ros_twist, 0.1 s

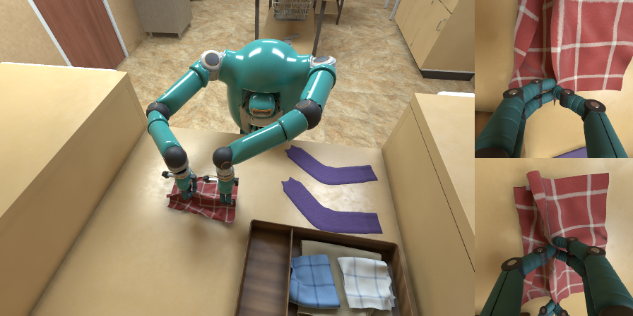R 551 -211 48, -5 0 -100, -100 -6 5, 0, tips 0 -5 141, 12 7 144, -12 7 144. L 548 -57 48, 4 0 -100, -100 -3 -4, 0, tips 0 5 142, 12 -6 144, -12 -6 144. Base. Camera 1010 120 878, -62 -17 -77, -22 98 -5

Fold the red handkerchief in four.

right_twist: {linear: {x: 0.000, y: -0.001, z: 0.132}, angular: {x: -0.02, y: -0.21, z: -0.09}}
right_gripper: {position: 0.000}
right_thumb: {thumb_x: 0.000, thumb_y: 0.000, thumb_z: 0.000}
right_index: {index_x: 0.000, index_y: 0.000, index_z: 0.000}
right_middle: {middle_x: 0.000, middle_y: 0.000, middle_z: 0.000}
left_twist: {linear: {x: -0.004, y: -0.005, z: 0.125}, angular: {x: -0.02, y: -0.15, z: -0.01}}
left_gripper: {position: 0.000}
left_thumb: {thumb_x: 0.000, thumb_y: -0.016, thumb_z: -0.004}
left_index: {index_x: 0.000, index_y: 0.000, index_z: 0.000}
left_middle: {middle_x: 0.000, middle_y: 0.012, middle_z: -0.007}
cmd_vel: {linear: {x: 0.000, y: 0.000}, angular: {z: 0.00}}
